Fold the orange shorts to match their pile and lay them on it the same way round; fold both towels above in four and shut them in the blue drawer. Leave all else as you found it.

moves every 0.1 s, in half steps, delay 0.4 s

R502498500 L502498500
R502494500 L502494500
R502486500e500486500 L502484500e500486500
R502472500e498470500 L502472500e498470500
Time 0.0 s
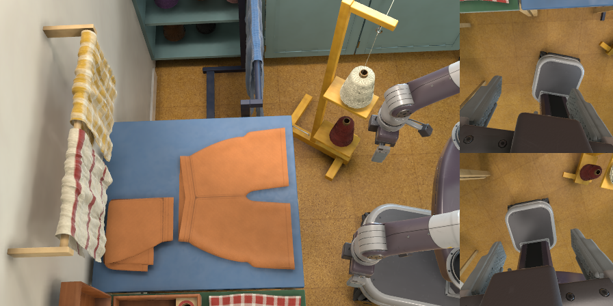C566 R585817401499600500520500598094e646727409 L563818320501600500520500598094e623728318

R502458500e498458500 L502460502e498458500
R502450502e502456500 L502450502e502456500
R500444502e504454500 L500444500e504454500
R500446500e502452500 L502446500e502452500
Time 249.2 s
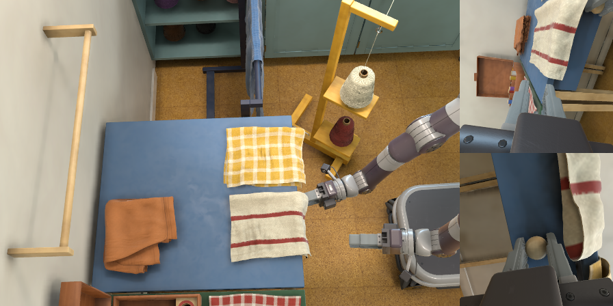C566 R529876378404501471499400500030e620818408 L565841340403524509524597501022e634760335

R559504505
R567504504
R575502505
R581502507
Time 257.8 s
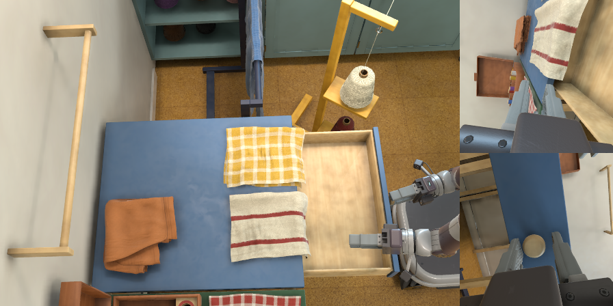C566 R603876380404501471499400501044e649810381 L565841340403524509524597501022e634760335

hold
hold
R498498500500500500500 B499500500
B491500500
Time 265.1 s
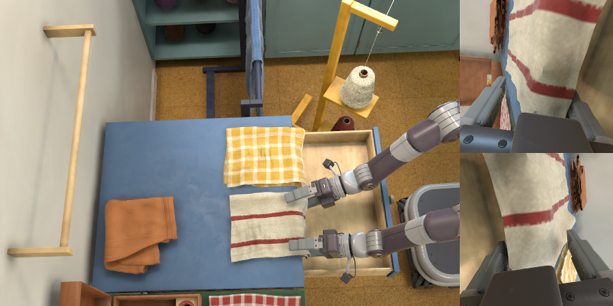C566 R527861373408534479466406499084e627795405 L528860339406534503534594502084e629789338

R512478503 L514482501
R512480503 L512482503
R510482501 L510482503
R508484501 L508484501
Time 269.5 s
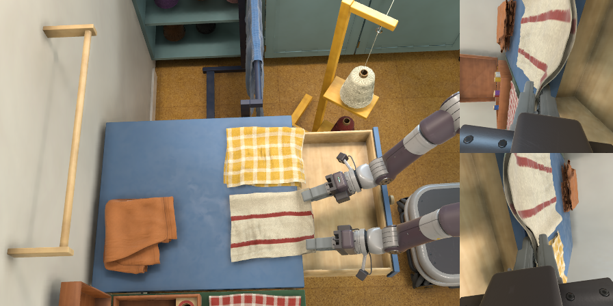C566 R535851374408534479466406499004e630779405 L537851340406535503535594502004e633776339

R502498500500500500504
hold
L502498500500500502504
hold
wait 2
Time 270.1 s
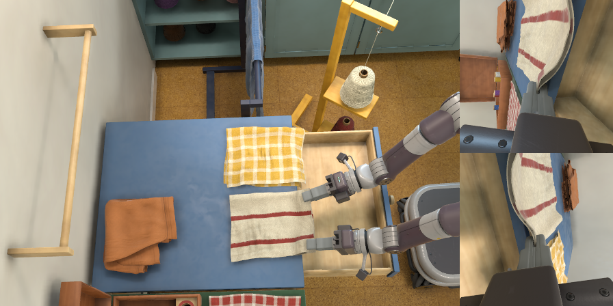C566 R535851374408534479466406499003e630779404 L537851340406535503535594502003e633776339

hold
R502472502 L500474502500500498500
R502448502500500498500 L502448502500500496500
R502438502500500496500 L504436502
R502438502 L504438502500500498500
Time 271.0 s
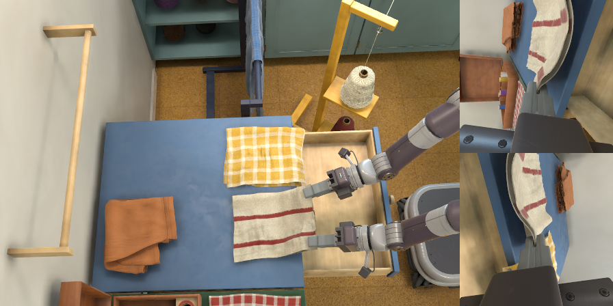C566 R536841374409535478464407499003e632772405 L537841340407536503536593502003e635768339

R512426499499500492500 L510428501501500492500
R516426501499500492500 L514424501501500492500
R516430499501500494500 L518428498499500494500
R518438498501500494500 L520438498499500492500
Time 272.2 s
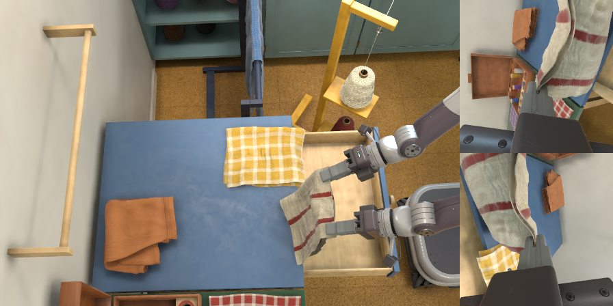C566 R545807373414547479452412497003e645741410 L547807339412548503548588502003e652738339

R542510500502500496500 L542510500
R534512501 L536512501500500498500
R532518501500500496500 L532516501500500498500
R532522499 L530522501
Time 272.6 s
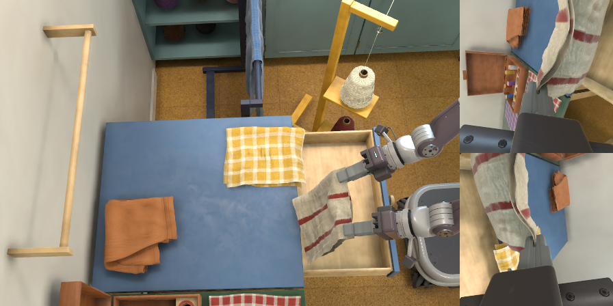C566 R556809372416550478449414498003e651736410 L558809338414551503551586503003e658734339

R530524499 L530526501500500498500
R528530501500500498500 L528530499
R526534502 L526532500500500496500
R522536502500500498500 L522536502
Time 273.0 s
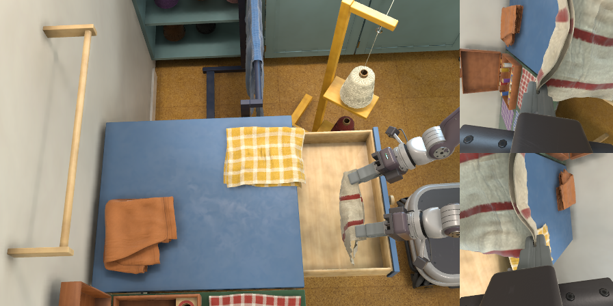C566 R564812372417552479448415498003e655734410 L565812338415552503552585502003e662732339

R520540502 L520540502
R516540503500500498500 L516540503502500498500
R510524501 L510524501
R504506502 L504506502
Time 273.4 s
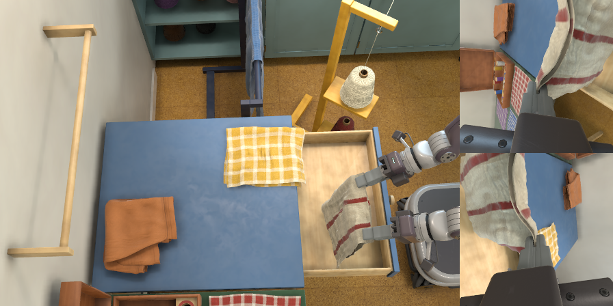C566 R569819372418553479447415498003e655736408 L571819338416554503554584502003e662733339

hold
hold
hold
hold
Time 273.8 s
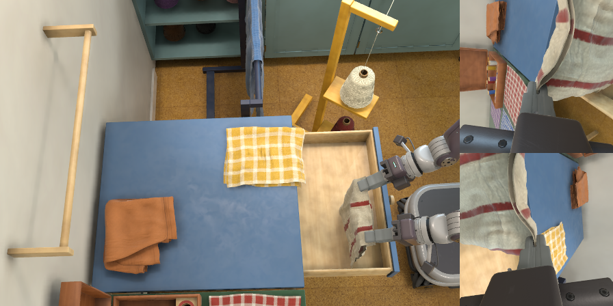C566 R572826372418553479446416498003e654739406 L573826338416555503555584503003e659737338

hold
hold
hold
hold
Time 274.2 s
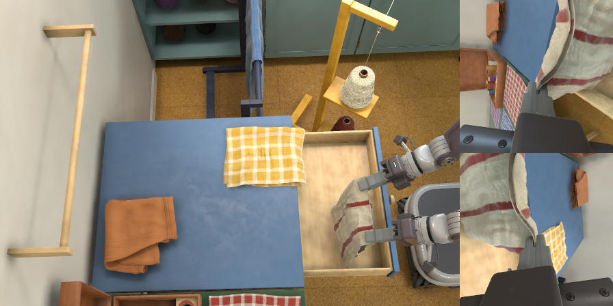C566 R572826372418553479446416498003e654739406 L573826338416555503555584503003e659737338

hold
hold
hold
hold
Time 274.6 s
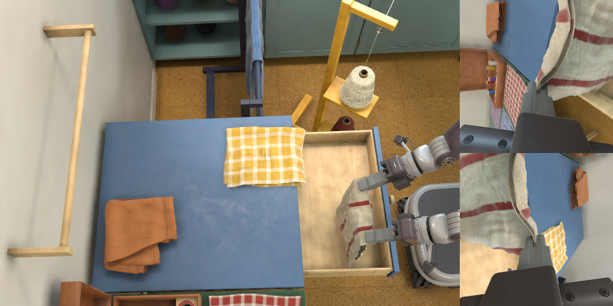C566 R572826372418553479446416498003e654739406 L573826338416555503555584503003e659737338

hold
hold
hold
hold
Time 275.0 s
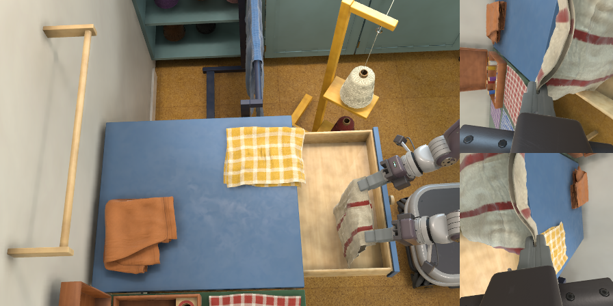C566 R572826372418553479446416498003e654739406 L573826338416555503555584503003e659737338

hold
hold
hold
hold
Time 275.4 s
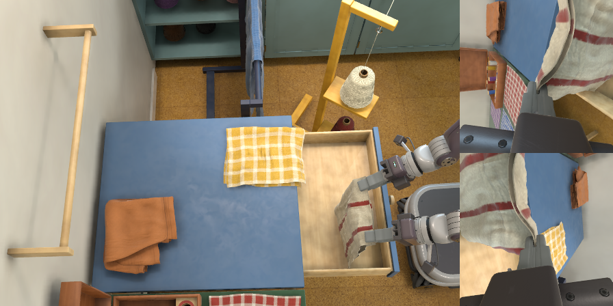C566 R572826372418553479446416498003e654739406 L573826338416555503555584503003e659737338

hold
hold
hold
hold
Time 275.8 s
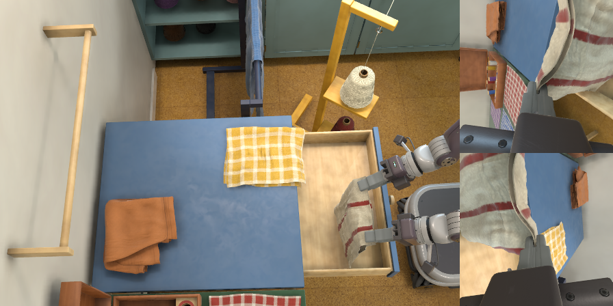C566 R572826372418553479446416498003e654739406 L573826338416555503555584503003e659737338

hold
hold
hold
R492508501500500498500 L492508501
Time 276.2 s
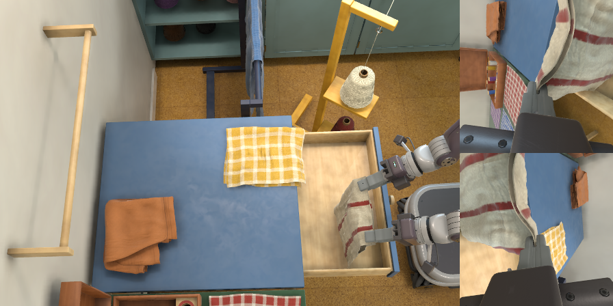C566 R572826372418553479446416498003e654739406 L573826338416555503555584503003e659737338

R480516500 L482516500500500498500
R474522500502500498500 L474522500
R472524501500500498500 L470524501500500498500
R468526499500500496500 L468528501500500496500
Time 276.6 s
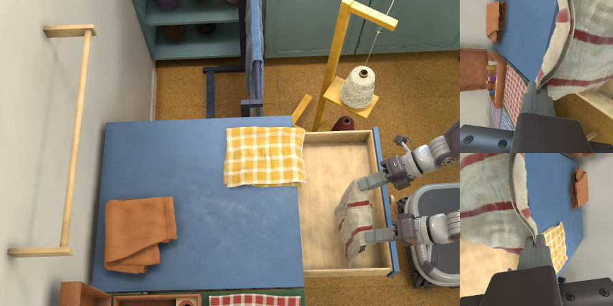C566 R571826372418553479446416498003e654739406 L573826338416555503555584503003e659737338

R464530499500500496500 L464530499500500496500
R460534500500500496500 L460534498500500496500
R456536500500500496500 L458538498500500496500
R458536500500500496500 L458536500500500496500
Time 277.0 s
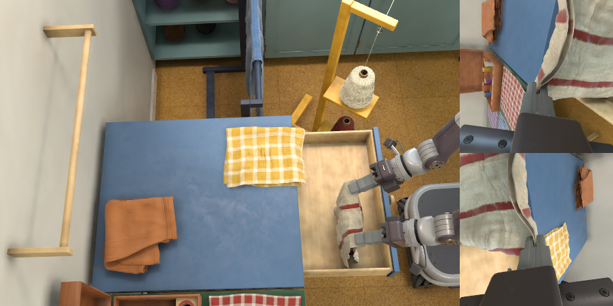C566 R565832372419555479444417498003e649744405 L567832338417556503556583503003e654741338

R462534499500500496500 L462534499500500496500
R468530499500498496500 L468528499500500496500
R472528501 L472526501
R474526500500500498500 L474524500500500498500
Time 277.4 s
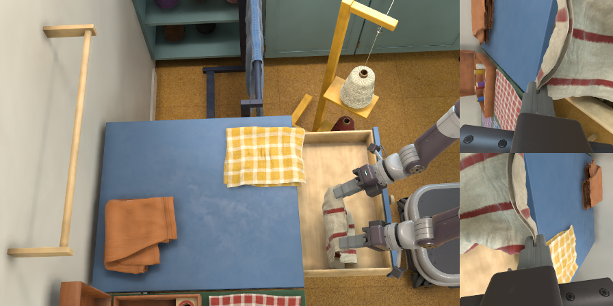C566 R555839372421558479441419498003e642752405 L557840338419559503559581503003e646749338

R476524500 L476526500
R476522500500500498500 L478524498500500498500
R478522500500500496500 L480522500500500496500
R480520500 L482520500
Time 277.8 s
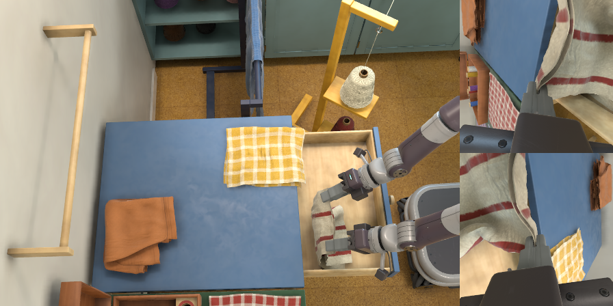C566 R548846371423560479439421497003e636760404 L550847337421561503561579503003e640757337

R482520502500500498500 L482518502500500498500
R486518501 L486516501500500498500
R490514501500500498500 L488514501500500498500
R496508500 L496508500
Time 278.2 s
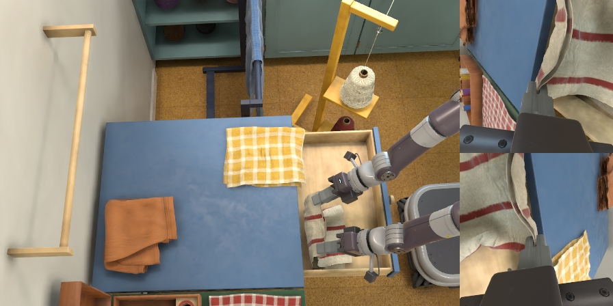C566 R543852371424562479437422497003e632767404 L544852337422563503563578503003e636763337

L500500500
hold
hold
hold
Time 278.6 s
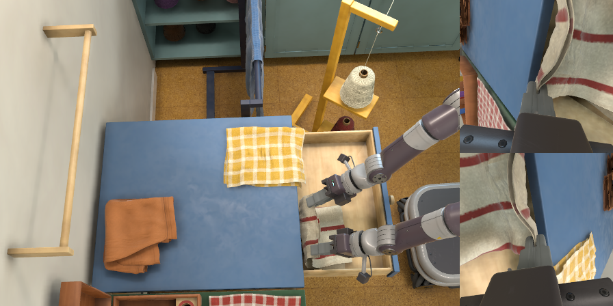C566 R539856371425563479436423497003e630773404 L541856337423564503564576503003e633768337

hold
hold
R502498504
hold
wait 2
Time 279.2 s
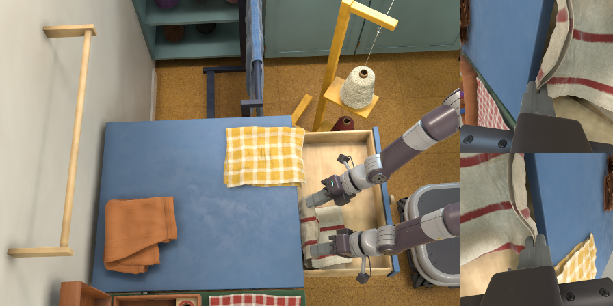C566 R539856371425563479436423497003e630773404 L541856337423564503564577503003e633769337

R514508503500500496500 L514508503500500496500
R526518502499498494500 L526516504501500492500
R530520501499498494500 L532520503501500490500
R528520503499500494500 L532522501501500490500
R528522503499500494500 L530522501499500490500
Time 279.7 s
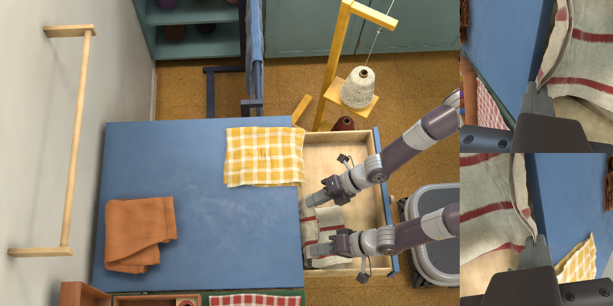C566 R539856371425563479436423497003e630773404 L541856337423564503564577503003e633769337

R526520502499498494500 L530522503499500490500
R528520501499498492500 L532522503501500488500
R528522503499500492500 L532520503501500488500
R528522503499500492500 L532520503501500488500
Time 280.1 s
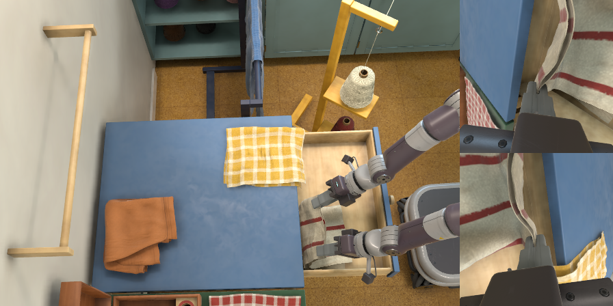C566 R545861371428566478433426497003e631773404 L547861337428569504569572503003e634768337

R526520502501500492500 L532522503501500488500
R524520502501500492500 L530522501501500488500
R522520502499500492500 L526520502501500488500
R520520502499500492500 L524520504499500488500
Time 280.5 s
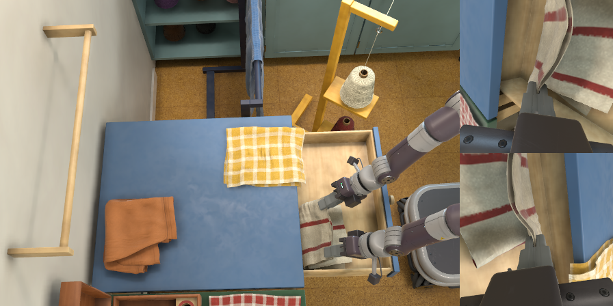C566 R550866372432570478429430497003e632774404 L553866337434575504575566504003e634768337

R518518502499500494500 L522520504499500490500
R516518503501500494500 L520518502499500494500
R516518503501500494500 L520518502501500494500
R516518501499500494500 L518518502501500492500
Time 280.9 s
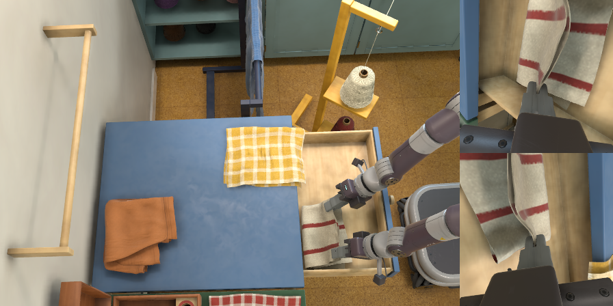C566 R555871372436574478425434497003e632774403 L559871338440580504580560504003e633768337

R514518501499500494500 L516518503499500492500
R510516501499500494500 L514516501499500494500
R508514501499500494500 L514514501499500494500
R506508501 L510510501
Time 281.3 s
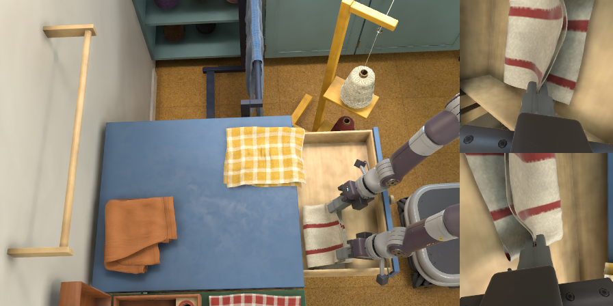C566 R558875372440577478422438496003e632776403 L563875338445583504584555504003e633769337

R504502502
hold
hold
hold
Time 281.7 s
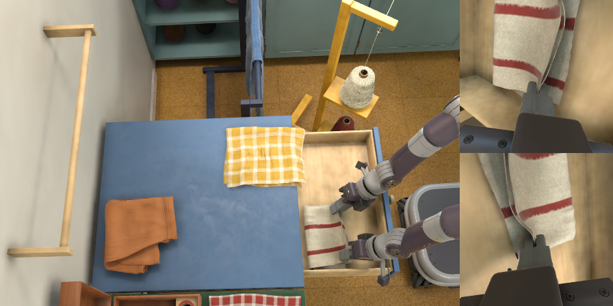C566 R561879372443579478419441496003e632778403 L566879338450586504586550504003e631770337

R500498502500500500521 L502496502500500500521
R500496502
R500494502 L500494502
R500494500 L500494502
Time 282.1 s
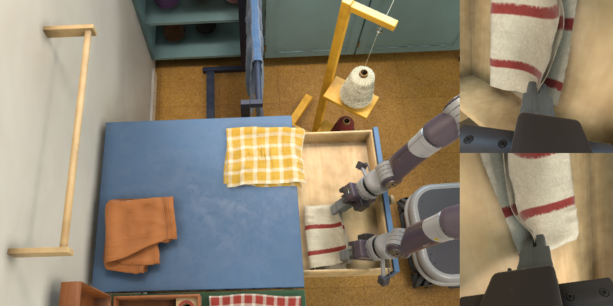C566 R561880372443580478419441496003e632778403 L566880338450587504587550504003e631771337

R502492500 L502492502
R504490502 L504492502
R506486501 L506488501
R508484501500500502500 L508484501500500502500
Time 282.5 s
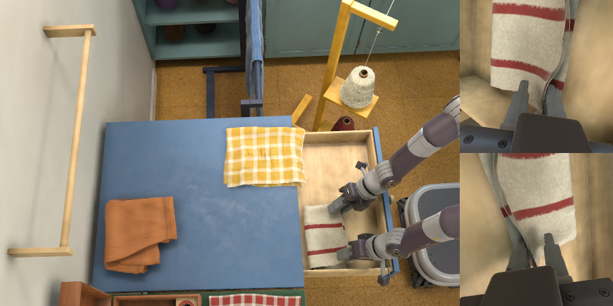C566 R561879372443580478419441496024e632778403 L566879338450587504587550504024e631770337

R514480501 L512478501
R518476500500500502500 L514474501
R516470501 L514470501500500502500
R514470505500500502500 L510470503500500504500
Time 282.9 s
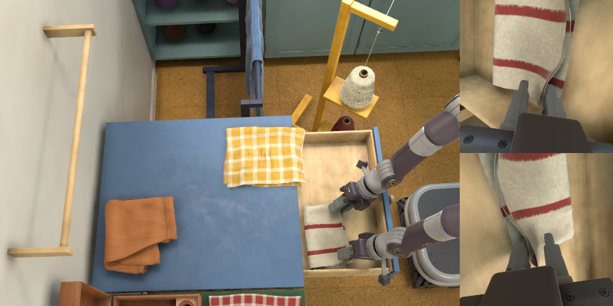C566 R561877372443579478419441496024e632776403 L566877338450586504587550504024e632769337

R509466507501500508500 L505468508501502510500
R503464510501500514500 L501464512500502518500
R501462516500502518500 L499460514500502522500
R504458520500502518500 L498458518500500522500
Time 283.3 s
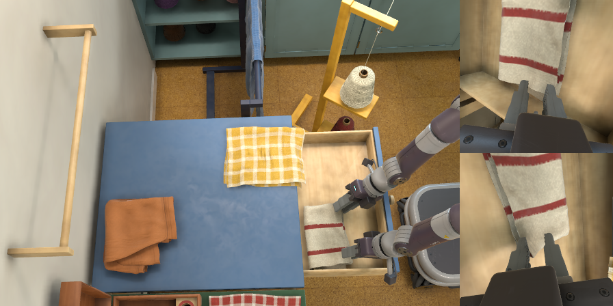C566 R564872372442579478420440496024e634771403 L569872338448586505586551504024e634764337

R504456524502502518500 L498454522502500522500
R503454528502502518500 L496452526502502522500
R503450530502502518500 L497450528500502522500
R505452530501502516500 L497452528500502520500
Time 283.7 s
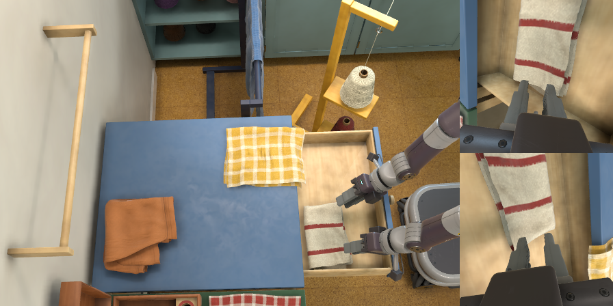C566 R565864375434572479427432497024e637765403 L569864340438578506578562503024e639760338

R504470518501502510500 L498468520501502514500
L499488508501500506500
R500498500
R500498500
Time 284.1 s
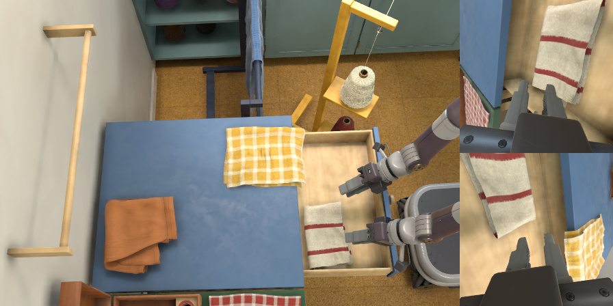C566 R565854380425563480436423497024e640759406 L568854346426567506567574503024e644756341

hold
hold
R495490533501500506540 L495490533501502506540
R490482565501502510540 L488484565501504512540
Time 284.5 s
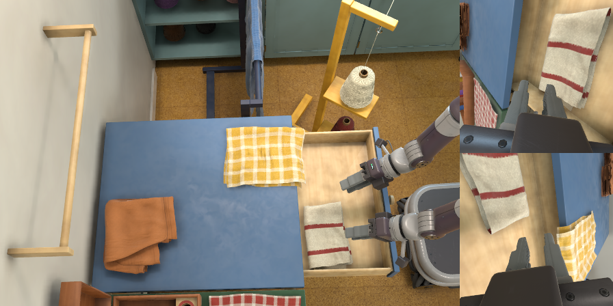C566 R566852382423561481438421497024e641757407 L567852348424564507564576503024e645755342

R487482577501504512540 L487482579501504514540
R485486574501504512522 L487484575501502514522
R482488568501502512500 L484488568501502514500
R482490564501502512500 L482490564501504514500
R481492560501504514500 L479492560501504514500
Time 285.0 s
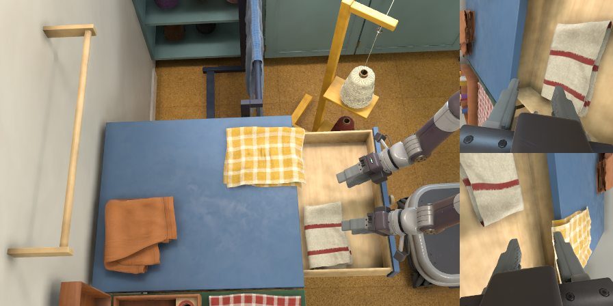C566 R564850388421558482441419497063e640756411 L566850354421561508561579503063e645755346

R479494554503504514500 L479492554501504514500
R476496548503504512500 L476494548503504516500
R474496545501504512500 L474494545503504516500
R473498539501504510500 L473498539501502512500
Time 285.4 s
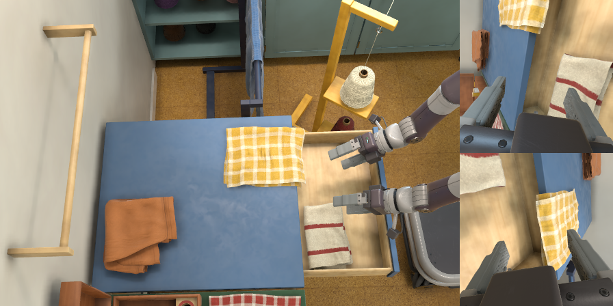C566 R560848404416551483449414498085e638756420 L562848369415552510553585502085e645758355

R473502537501502508500 L473502535501502508500
R471506535501502506500 L473506533501502506500
R469510531501502506500 L471512531501502506500
R468514529501502506500 L468516527501502506500
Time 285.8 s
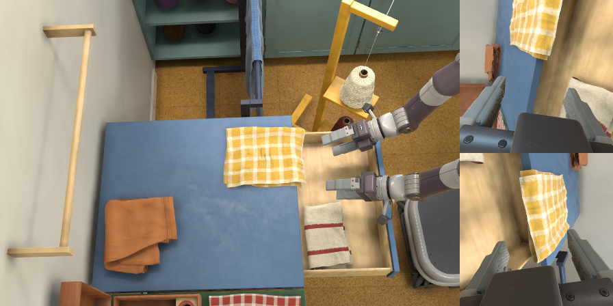C566 R554847414411543486457410498085e635760426 L556847380411543513543590502085e643764361

R466518527501500506500 L466520525501502506500
R466522521501500506500 L466520521501500506500
R467522517501502506500 L467522515501500506500
R481514510 L481514508
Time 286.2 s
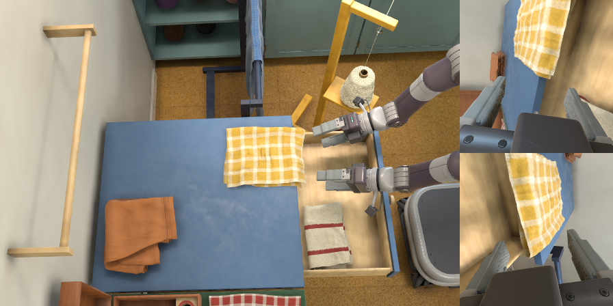C566 R548849422409539488461408498085e632765431 L549849388409538514539592502085e640771365

hold
hold
hold
hold
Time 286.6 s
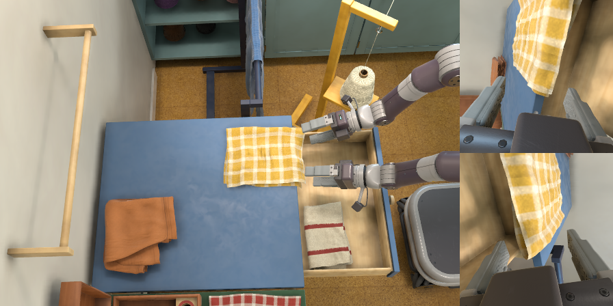C566 R540854427407535488465406498085e628774434 L541854393407534514535594502085e637781367

R500498498
R500498496 L500498496
R500496496 L500498496
R500496496
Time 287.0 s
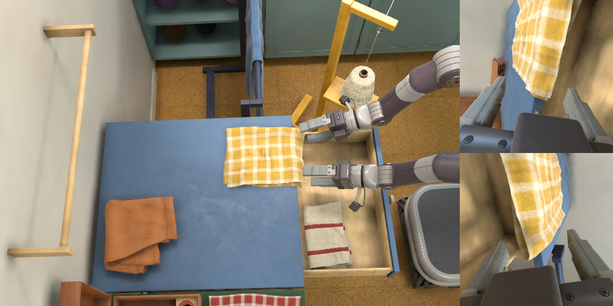C566 R539854428407534489465406498085e628775434 L541854393407534515534594502085e636783367

L502498498
hold
hold
R497504492500504502500 L496502498
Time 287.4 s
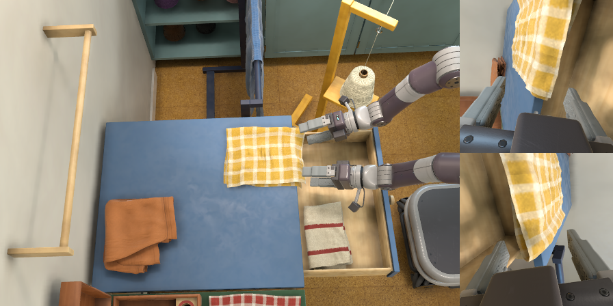C566 R538854427407535489465406498085e628775434 L540855393407534515535594502085e636783367

R493508485502508502500 L490506499
R486510483504508500500 L484506497
R485510487504508500500 L482504498
R479510492 L478504498
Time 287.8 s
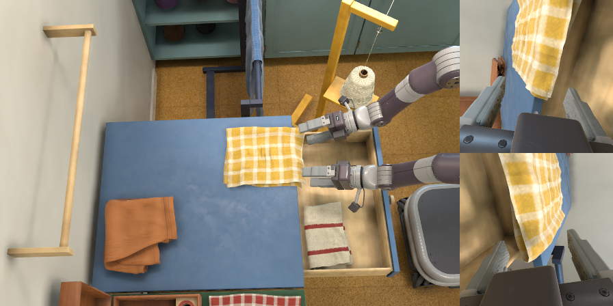C566 R538854427407534489466406498085e628775434 L540855393407534515535594502085e636783367

R471510495 L472504499
R461510495 L468504499
R458510498 L468504499
R466506499 L474502498
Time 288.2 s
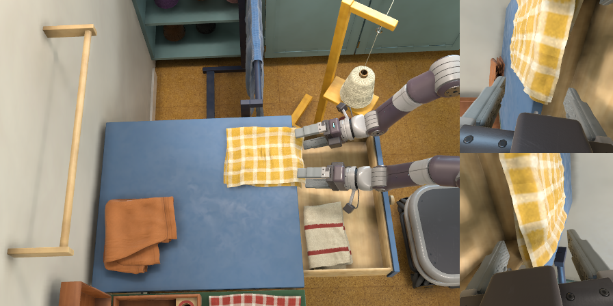C566 R535857424406534495466406498085e627779430 L536857392407534515535594502085e635786367

R478502500 L482500498
R492494501 L494494497
R504488500 L504488498
R510480499 L510486499
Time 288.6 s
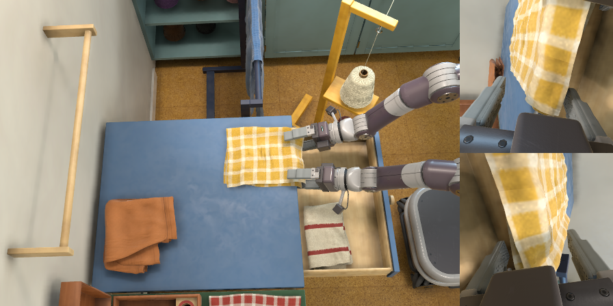C566 R526860423406534495466406499085e624786429 L529858392407534515535594502085e633793366

R514480499 L510484501
R514480501 L508484499
R514480501 L508484499
R512480499 L508486499
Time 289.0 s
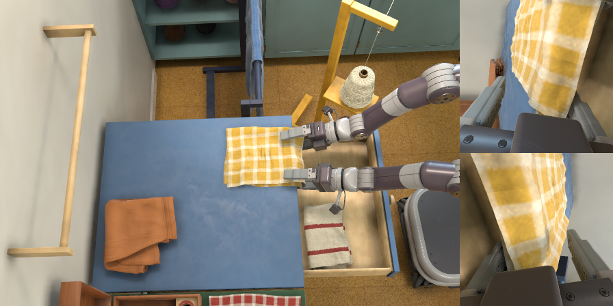C566 R524859423406534495466406499085e624787429 L527857392407534515535594502085e632794365

R512480499 L506484499
R512482499 L508486499
R512484499 L508484499
R510482499 L508478499
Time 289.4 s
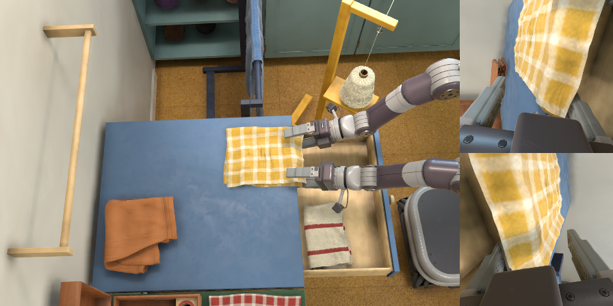C566 R527855424406534495466406499085e625782429 L529854392407534515535594502085e632790366

R510482499 L508474499
R506486499
hold
hold
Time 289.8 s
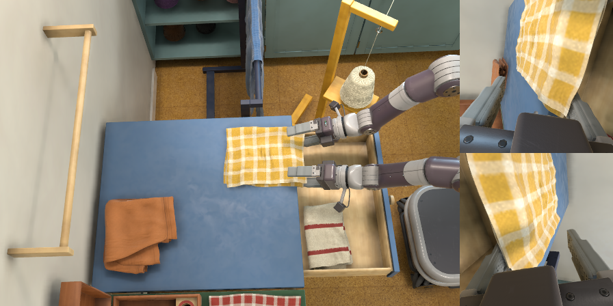C566 R529852423406534495466406498085e626778429 L530852392407534515535594502085e633787366

hold
hold
hold
R504498500 L504496500
